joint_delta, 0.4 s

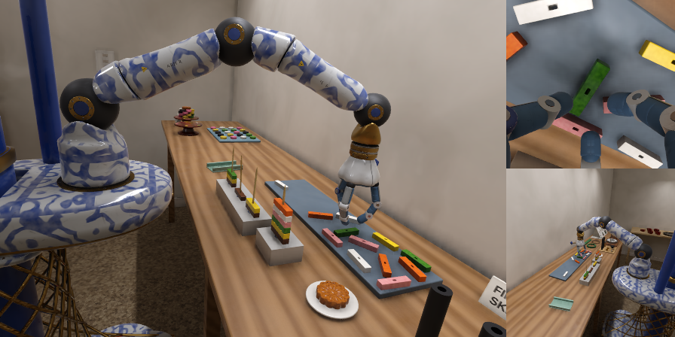R joints 11 58 -18 62 17 63 61, 625 -204 69, -1 0 -100, 1 -100 0, 34, tips 0 -25 146, 21 12 146, -22 13 147. Torso joints 527. Base. Camera 168 -730 383, 34 89 -31, 94 -33 7

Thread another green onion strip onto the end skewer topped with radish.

R501516503501503481497499t500500500i500500500m500500500 B500500500
